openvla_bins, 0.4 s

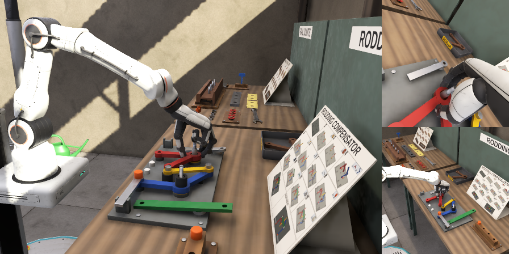R 8 91 1125, -2 95 31, 94 -9 33, 47, tips 21 32 177, 34 100 178, 8 100 177, -15 61 80, -31 59 72. Base. Camera 1341, 2 -95 -31

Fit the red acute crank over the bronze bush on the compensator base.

128 132 129 129 129 126 60 127 124 130 128 130 129 128 130 129 128 128 128 128 128 128 128 128 128
